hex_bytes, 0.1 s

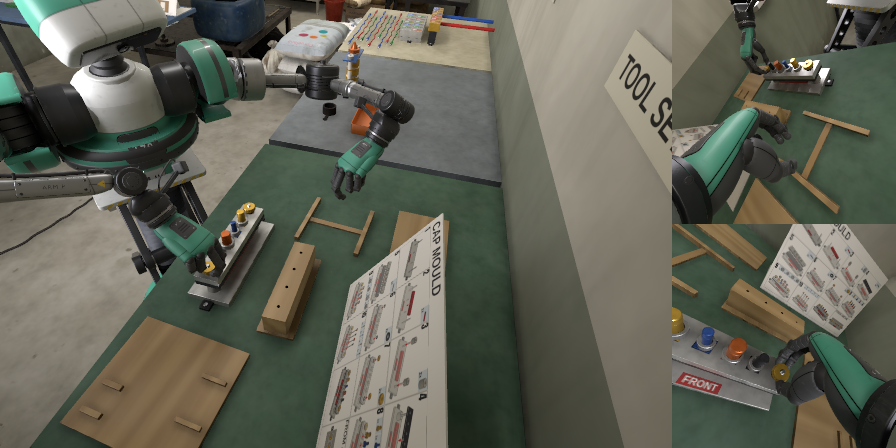R -244 611 494, 1 100 0, 92 -1 -39, 20, tips 10 31 123, 26 65 125, 7 66 125, -10 41 57, -22 42 51. L 55 568 710, -1 100 1, 80 1 60, 31, tips 15 -24 125, 24 -70 126, 7 -70 126, -10 -40 66, -21 -39 60. Base. Camera 702, 3 70 72, 100 -4 0

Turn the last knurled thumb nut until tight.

8008008007FA7FF8CFF218138037FF80080080080080080080681E7EF800800800800800800800800800AC2800800800800800800800800800800800800800800800800800800
